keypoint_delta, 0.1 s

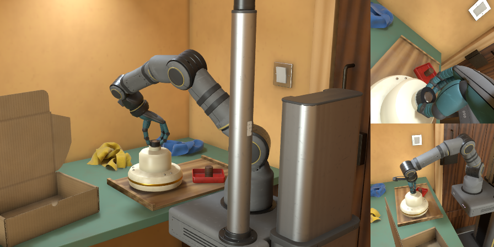R -100 456 1555, 0 100 0, 95 0 30, 28, tips 14 17 105, 20 58 105, 5 58 105. Base. Camera 617, 0 25 97, 100 0 0

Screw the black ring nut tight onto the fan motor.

R500500499514501519488501481t500517496i499491498m501492497 B500500500
